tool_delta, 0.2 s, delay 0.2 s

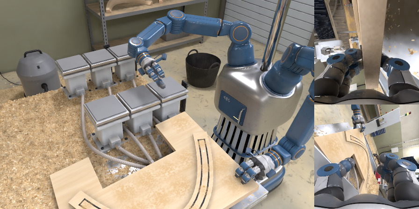R 14 579 940, 50 27 -82, -24 -87 -43, 47, tips 0 -36 116, 15 33 117, -15 33 117. L 300 754 583, -86 25 -45, 22 97 13, 19, tips 0 27 117, 15 -15 115, -15 -16 115. Camera 855, 0 60 80, 100 -1 0

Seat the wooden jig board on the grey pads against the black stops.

R500495505500500500501t500500500i500500500m500500500 L502441497495501500485t500480490i500506496m500507496
